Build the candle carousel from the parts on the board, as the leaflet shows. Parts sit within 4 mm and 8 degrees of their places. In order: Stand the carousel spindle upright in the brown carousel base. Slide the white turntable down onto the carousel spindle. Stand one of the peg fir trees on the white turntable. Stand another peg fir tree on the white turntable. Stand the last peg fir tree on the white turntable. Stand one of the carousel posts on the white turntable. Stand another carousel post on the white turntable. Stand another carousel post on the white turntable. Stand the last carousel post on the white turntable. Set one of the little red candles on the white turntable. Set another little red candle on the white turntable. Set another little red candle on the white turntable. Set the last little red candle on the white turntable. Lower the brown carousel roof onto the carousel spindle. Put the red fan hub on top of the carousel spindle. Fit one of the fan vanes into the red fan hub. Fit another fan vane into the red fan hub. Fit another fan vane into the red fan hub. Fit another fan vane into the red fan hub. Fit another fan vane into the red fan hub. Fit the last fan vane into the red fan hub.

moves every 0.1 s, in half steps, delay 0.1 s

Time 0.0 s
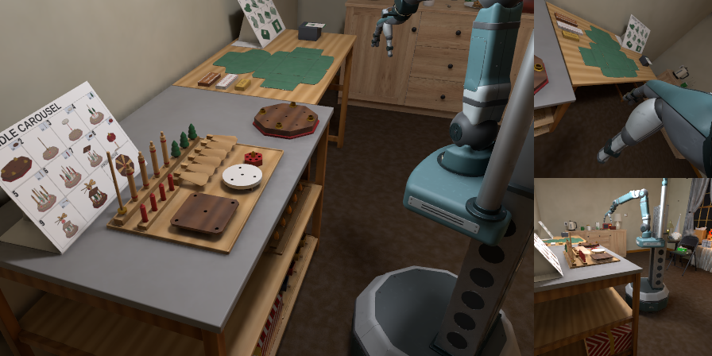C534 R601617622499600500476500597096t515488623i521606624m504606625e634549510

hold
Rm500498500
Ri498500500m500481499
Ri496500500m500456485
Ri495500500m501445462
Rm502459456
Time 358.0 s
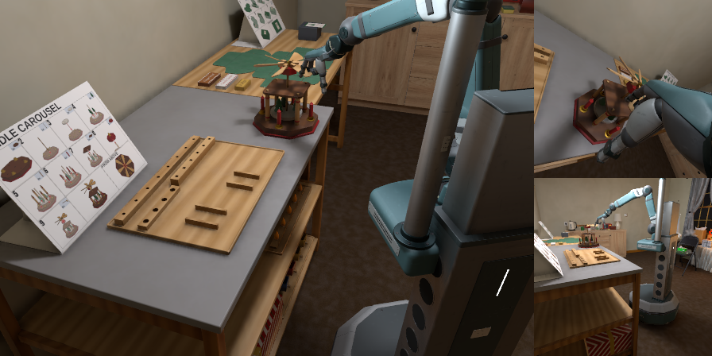C534 R537629575492599512444486582072t516488623i515606624m506543574e607551479

R502500501
hold
hold
hold
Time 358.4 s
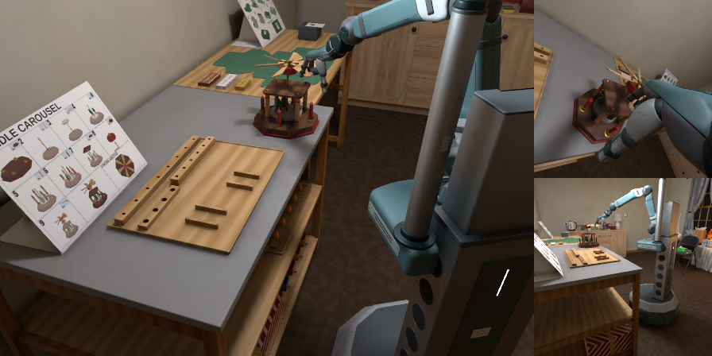C534 R537630575493599511444486582072t516488623i515606624m506543574e607551479

R506498502500502500500
R508498503
R506500502
hold
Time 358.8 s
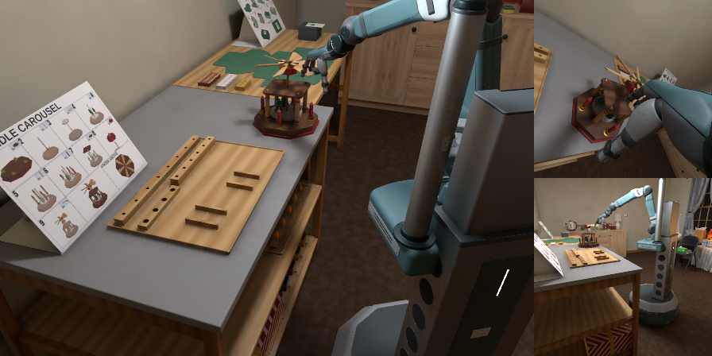C534 R538629576493599512445486582072t516488623i515606624m506543574e607551479

hold
hold
R497488498
R491476499
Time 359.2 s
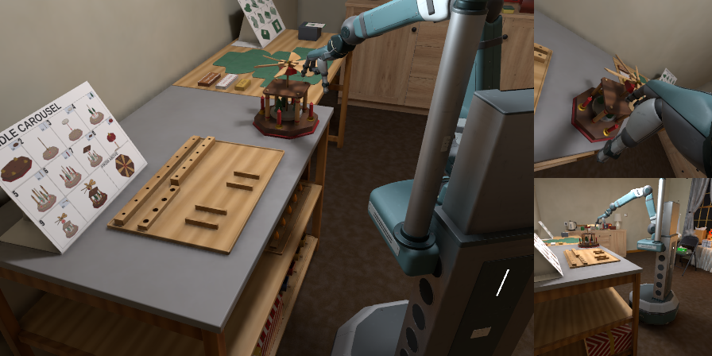C534 R538629576493599511445486582072t516488623i515606624m506543574e607551479

R488458514497500498500
R485448536492502494500
R478452563485504490500
R472464583481504489500
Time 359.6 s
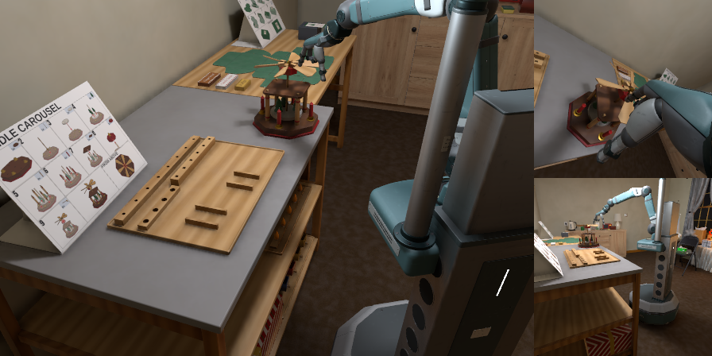C534 R535620580495600507445492583072t516488623i515606624m506543574e606551481

R471480587479504488500
R474492579481504489500
R483506552489502492500
R490520525
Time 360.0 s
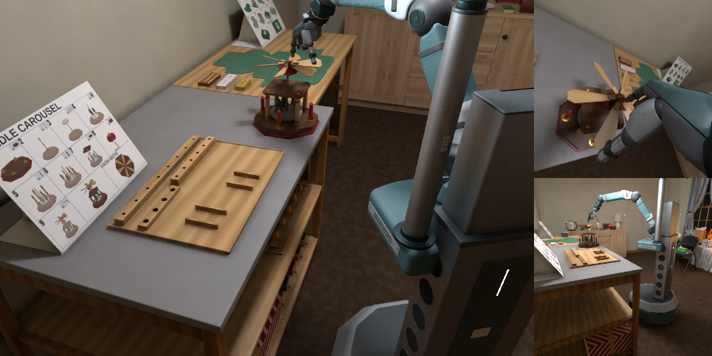C534 R530617597505600492448509585072t516488623i515606624m506543574e594561501

R493516503500500500500
R493508495
R492504494502498501500
R495500494
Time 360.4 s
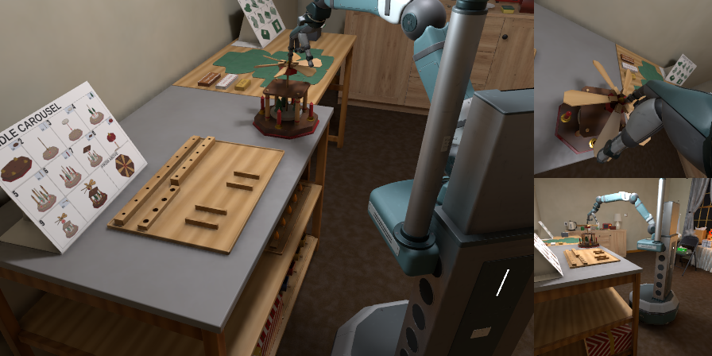C534 R528620598505599491447511584072t516488623i515606624m506543574e591565505

R496498495500498500500
R495498497
R497500498
hold
